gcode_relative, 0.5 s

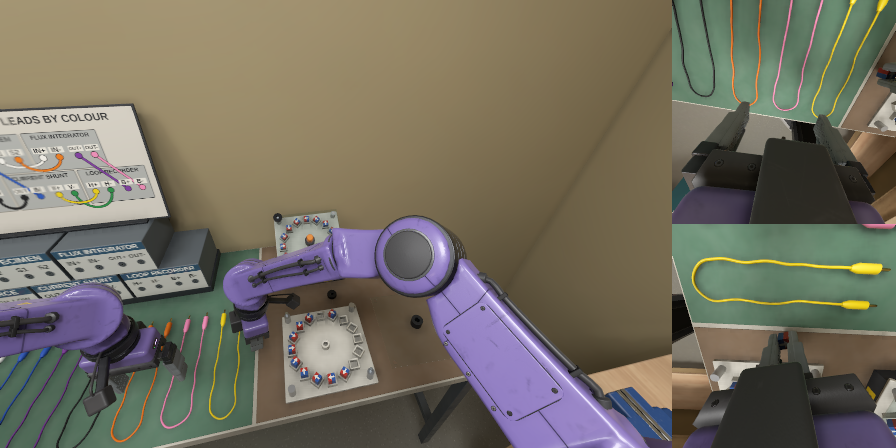R 487 106 46, -3 12 -99, 97 22 0, 15. L 410 280 122, 0 0 -100, 0 -100 0, 94. Base. Camera 135 -17 653, 77 -16 -62, -20 -98 0

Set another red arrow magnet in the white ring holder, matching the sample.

T1 G91 G1 X-7.5 Y-71.1 Z19.6 A0.2 B0.1 C-29.1 S0.0
